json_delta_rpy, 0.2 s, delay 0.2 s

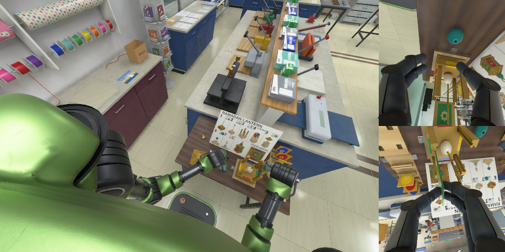R 471 -283 267, 48 14 -86, -8 99 12, 0, tips 0 -7 144, 12 7 146, -12 6 147. L 427 -75 141, 3 -41 -91, 99 12 -2, 55, tips 0 37 145, 12 -36 147, -12 -36 146. Base. Camera 96 29 984, 50 24 -83, 43 -90 0

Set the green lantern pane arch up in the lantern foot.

{"right": {"position": {"x": -0.2, "y": -0.1, "z": -3.9}}}
